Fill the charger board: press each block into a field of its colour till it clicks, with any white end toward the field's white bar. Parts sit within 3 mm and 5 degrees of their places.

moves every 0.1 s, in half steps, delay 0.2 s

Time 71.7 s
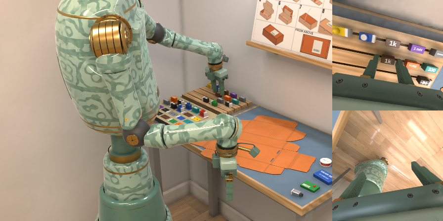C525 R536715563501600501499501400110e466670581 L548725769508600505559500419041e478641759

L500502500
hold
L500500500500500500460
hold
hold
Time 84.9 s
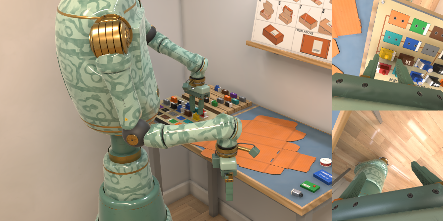C525 R536715563501600501499501400110e466670581 L519720714494600495432500573041e469642761

L557496557498394501500
L554498557500396500500
L557498557500396497500
L556500560500394497500
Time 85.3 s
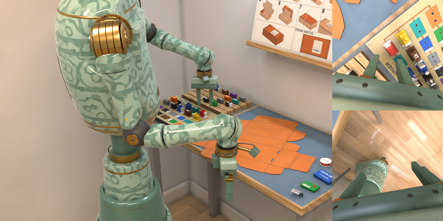C525 R536715563501600501499501400110e466670581 L530718725498600491401499513041e469640762

L556500560500396500500
L556498560500396500500
L556496563500394500500e526514481
L552498561502396499500
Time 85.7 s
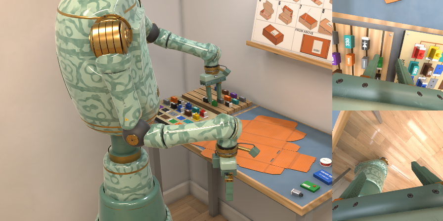C525 R536715563501600501499501400110e466670581 L542718738505600493420500440041e473641761

L554498560502396499500
L555498561500396497500
L551502559500400497500
L547506555500406500500
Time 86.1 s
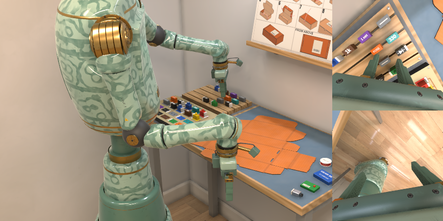C525 R536715563501600501499501400110e466670581 L554718751508600499487500401041e480643756

L536508541500428500500
L523508525502454499500
L510504512502478499500
hold
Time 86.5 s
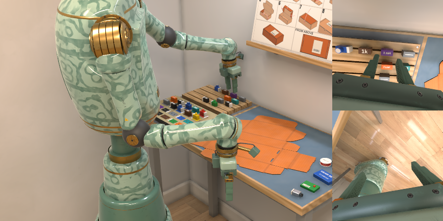C525 R536715563501600501499501400110e466670581 L564719762507600504551500414041e491643749

hold
hold
L500508500
L499518498502502499500
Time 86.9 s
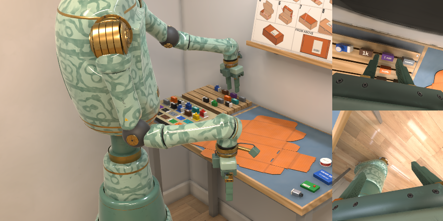C525 R536715563501600501499501400110e466670581 L565720764507600505559500420041e493643748

L499526498
L498526501
L500522500
L500516500
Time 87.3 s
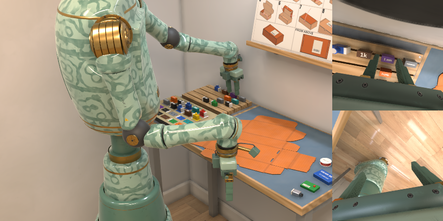C525 R536715563501600501499501400110e466670581 L565724764507600506559500419041e494644747

hold
L500500500
hold
L500500500500500500460
hold
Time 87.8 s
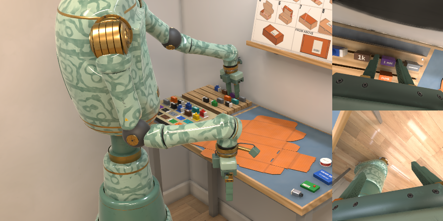C525 R536715563501600501499501400110e466670581 L565727763508600506559500419041e496644745

hold
hold
L499492498
L499480498
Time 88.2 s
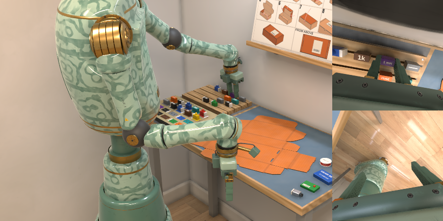C525 R536715563501600501499501400110e466670581 L565727764507600506559500419031e496644744

L497464500
L492450499
L476450496
L450464492498500501500
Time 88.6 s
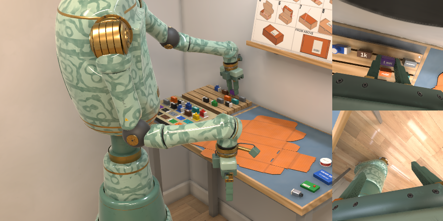C525 R536715563501600501499501400110e466670581 L565722763508600506559500419031e494644747

L423482488
L402494484
L391500480
L388502480
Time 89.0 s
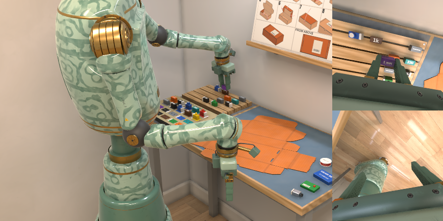C525 R536715563501600501499501400110e466670581 L553715762508600506559500419031e480643756

L388502483
L387502481
L388502480
L391502480e435440527
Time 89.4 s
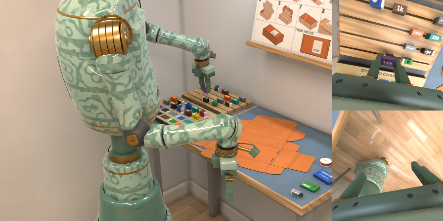C525 R536715563501600501499501400110e466670581 L529715758508599506559500420031e460636766

L388502480e438440522
L388502480500502503500e440444515
L391502480e437456505
L390502482498500501500
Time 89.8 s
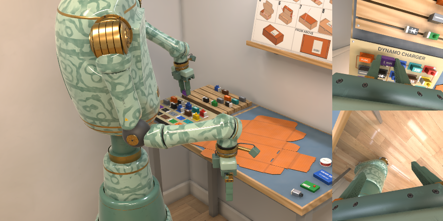C525 R536715563501600501499501400110e466670581 L505715755508600506560500420031e445623773

L395508485
L412518489
L437526492
L466528497
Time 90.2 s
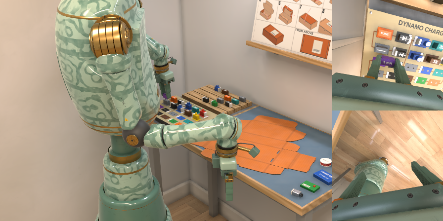C525 R535715563501600501499501400110e466670581 L483716751508600505559500419031e430615772

L486522499
L497510500
hold
hold
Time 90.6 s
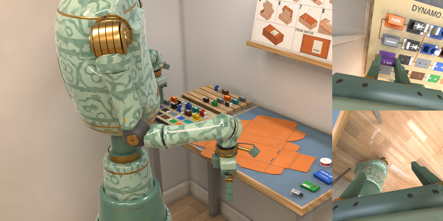C525 R536715563501600501499501400110e466670581 L476721750507600505559500419031e423618768

L498502501500498500500
L497504503
L498510501
L500516500
L500520500
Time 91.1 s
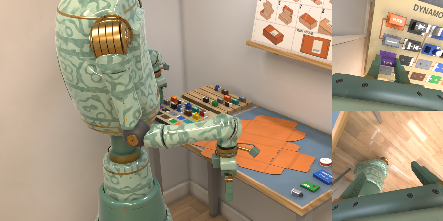C525 R536715563501600501499501400110e466670581 L476722751507600506560500420031e423618768

L498524501
L500526503
L500524503
L500510503
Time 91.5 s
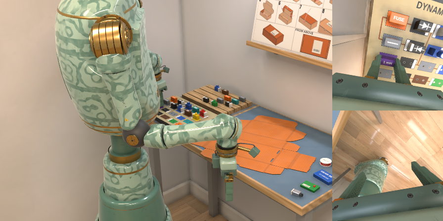C525 R536715563501600501499501400110e466670581 L476726751507600505560500420031e423621767

L498496501
L498494501
hold
hold
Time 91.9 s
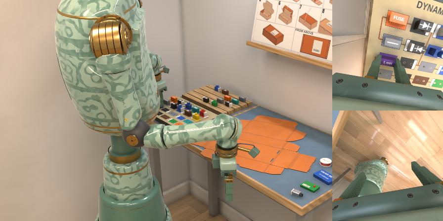C525 R536715563501600501499501400110e466670581 L476726751508600506560500420031e422622766

hold
L500492503498500501510
hold
hold
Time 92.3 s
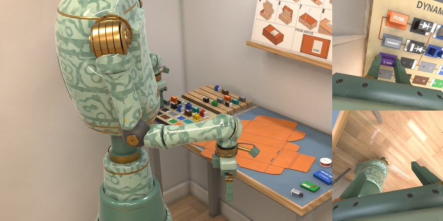C525 R536715563501600501499501400110e466670581 L476726750508600506560500420031e423622766

L499500498
L502498499
L503486497
L510472497
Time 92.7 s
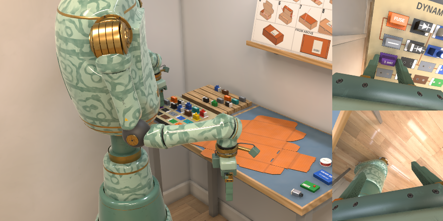C525 R536715563501600501499501400110e466670581 L476725751507600505560500420041e423620767

L533466493
L561468492
L585478490
L599490489
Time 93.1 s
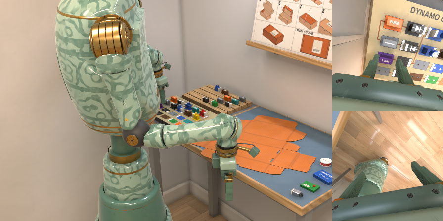C525 R535715563501600501499501400110e466670581 L479720750507600505560500420041e425618769

L605498489
L605498489
L606496488500500500500
L606496488
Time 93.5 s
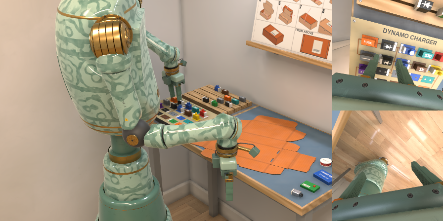C525 R536715563501600501499501400110e466670581 L499718748507600505560500420041e439625771

L610498486
L608498487
L608496487
L608496487500500497500
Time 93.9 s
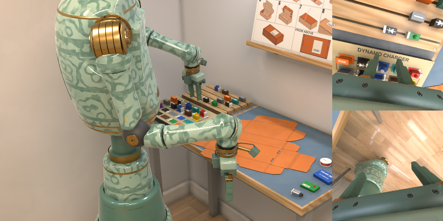C525 R536715563501600501499501400110e466670581 L522718745506600505560500420041e455638765

L602502486
L595506490
L572506493
L546506496
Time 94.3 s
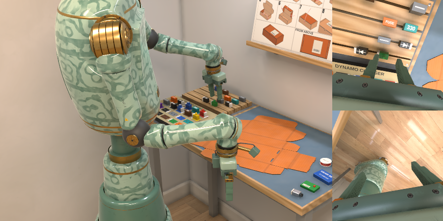C525 R536715563501600501499501400110e466670581 L545718742506600505559500419041e473647755

L520504499
hold
L500500500
hold
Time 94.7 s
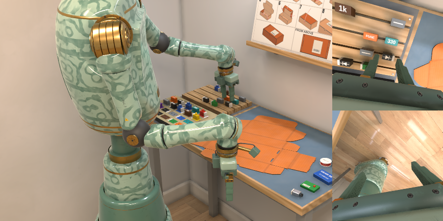C525 R536715563501600501499501400110e466670581 L556720740506600505559500419041e483649749

hold
L500508497
L500518497
L500524497
L500526500
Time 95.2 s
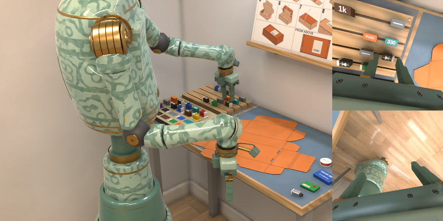C525 R536715563501600501499501400110e466670581 L556720740507600505559500419041e483649748

L500522500
L500514500
L500506500
hold
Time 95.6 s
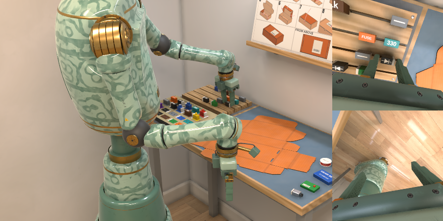C525 R536715563501600501499501400110e466670581 L557726740507600505559500419041e483651746

hold
L497500500500500500460
hold
hold
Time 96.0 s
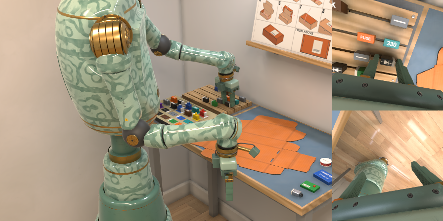C525 R536715563501600501499501400110e466670581 L557727740507600505559500419041e484651746

hold
L500498500
L500488500
L500476500
L496458498
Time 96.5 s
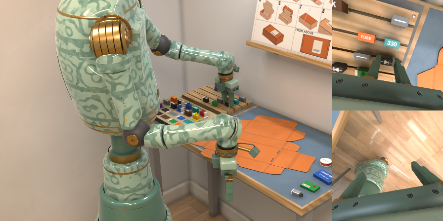C525 R536715563501600501499501400110e466670581 L557726740507600505559500419031e483651746

L489446499
L467446498
L445458499
L422476499e433486539
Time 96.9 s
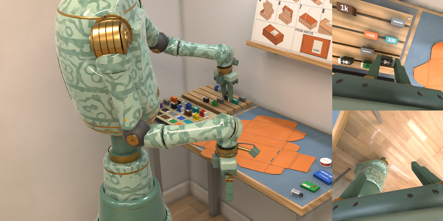C525 R536715563501600501499501400110e466670581 L555717740508600505559500419031e481649749

L409492499
L402500497
L402500497
L402502497
